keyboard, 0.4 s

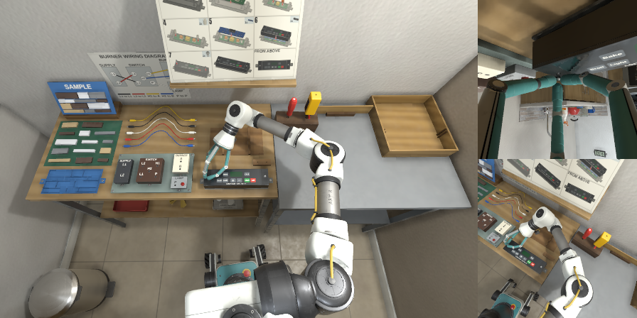R -136 890 355, -47 59 -66, 51 -43 -75, 4, tips 0 -9 200, 10 6 200, -4 3 199. Camera 954, 0 90 44, 100 0 0

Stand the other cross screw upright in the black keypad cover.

> d2 r1 w1 x4
